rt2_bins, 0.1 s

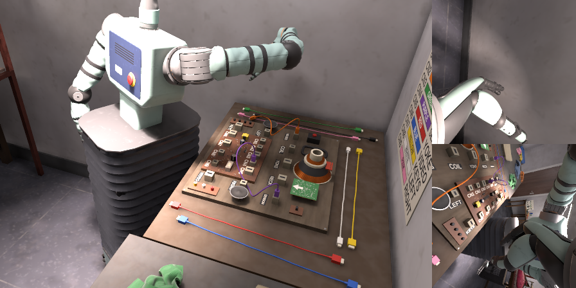R 437 -111 1016, -24 51 -82, -91 -42 1, 15, tips 12 20 105, 13 59 106, 5 36 62. L 53 304 647, 94 1 35, -27 -61 75, 81, tips 13 10 103, 18 -89 104, 3 -90 105. Base. Camera -553 -1070 1613, 53 63 -56, 78 -62 4

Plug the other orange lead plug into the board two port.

0 134 127 108 127 128 126 208 128 128 128 128 128 128 128 128 128 128 128 128 128 128 128 0 128 128 128 128 128 128 128 128 128 128 128 128
